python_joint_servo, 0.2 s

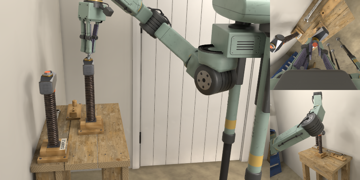R joints 58 112 -55 95 -63 111 -90, 664 -18 302, 11 11 -99, -62 -77 -16, 16. Torso joints 600. Base. Camera 539 1085 536, -3 -94 -33, -100 3 0
arm.servo_j([1.012, 1.947, -0.958, 1.650, -1.092, 1.941, -1.571])
arm.gripper.move(0.016)
torso.move(0.600)
base.move(0.000, 0.000, 0.000)

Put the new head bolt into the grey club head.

arm.servo_j([1.000, 1.954, -0.971, 1.636, -1.090, 1.955, -1.573])
arm.gripper.move(0.000)
